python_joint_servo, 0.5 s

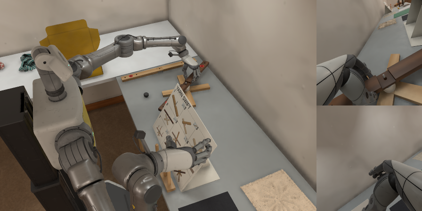R joints 12 62 55 130 -95 91 -93, 423 -369 456, 53 73 -43, 81 -59 0, 104, tips 9 -10 133, 25 112 135, 7 113 135, -11 113 131. L joints 68 52 -66 48 125 -64 -54, 764 358 66, -11 -15 -98, -58 82 -6, 34, tips 14 -23 134, 25 -74 136, 6 -74 135, -11 -74 131. Torso joints 690. Base. Camera 193 -866 1125, 20 70 -69, 94 -33 -6
right.servo_j([0.211, 1.085, 0.964, 2.262, -1.662, 1.595, -1.625])
right.gripper.move(0.104)
right.move_thumb(0.009, -0.010, 0.133)
right.move_index(0.025, 0.112, 0.135)
right.move_middle(0.007, 0.113, 0.135)
right.move_ring(-0.011, 0.113, 0.131)
left.servo_j([1.188, 0.906, -1.152, 0.840, 2.185, -1.122, -0.948])
left.gripper.move(0.034)
left.move_thumb(0.014, -0.023, 0.134)
left.move_index(0.025, -0.074, 0.136)
left.move_middle(0.006, -0.074, 0.135)
left.move_ring(-0.011, -0.074, 0.131)
torso.move(0.690)
base.move(0.000, 0.000, 0.000)

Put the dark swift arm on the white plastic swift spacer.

right.servo_j([0.209, 1.082, 0.965, 2.264, -1.662, 1.595, -1.626])
left.servo_j([1.215, 0.934, -1.194, 0.872, 2.219, -1.110, -0.931])
left.gripper.move(0.040)
left.move_thumb(0.014, -0.020, 0.133)
left.move_index(0.024, -0.078, 0.136)
left.move_middle(0.006, -0.078, 0.135)
left.move_ring(-0.011, -0.078, 0.131)
torso.move(0.691)
